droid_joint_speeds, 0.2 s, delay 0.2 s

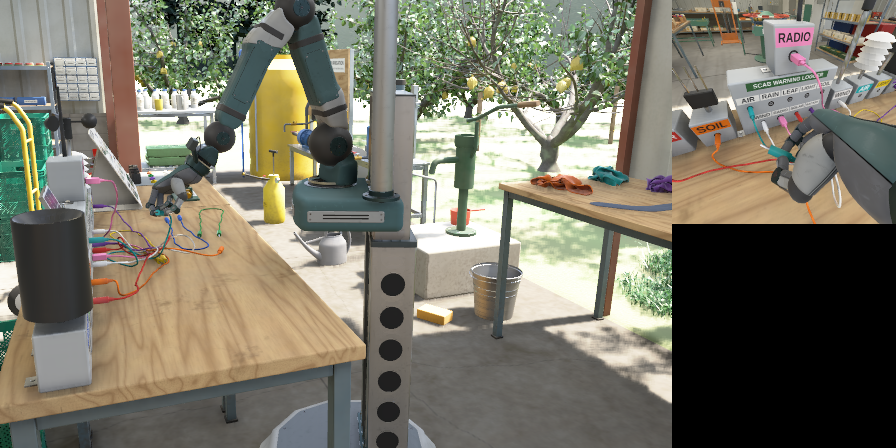R joints -23 10 143 -14 59, 451 204 138, 7 59 -81, 91 -36 -19, 0, tips 17 37 106, 19 57 107, 6 45 63. Torso joints 657. Base. Camera 65 1558 482, -1 -97 -25, -100 1 1

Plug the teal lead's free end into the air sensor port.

[0.45, -0.18, -0.12, 0.64, 0.16, 1.00, 0.000, 0.000, 0.000, 0.000, 0.000, 0.000, 0.000, 0.000, 0.000, 0.000, 0.000, 0.000, 0.00]
